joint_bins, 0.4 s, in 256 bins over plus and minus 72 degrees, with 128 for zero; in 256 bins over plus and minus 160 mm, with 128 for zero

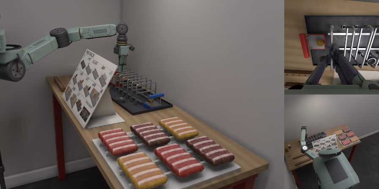R joints -43 109 89 64 74 99 -29, 838 106 115, 0 0 -100, 11 -99 0, 4. Torso joints 613. Base. Camera 275 -1334 505, 42 84 -34, 90 -43 5

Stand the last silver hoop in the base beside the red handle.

127 127 129 130 129 126 127 0 128 128 128 128
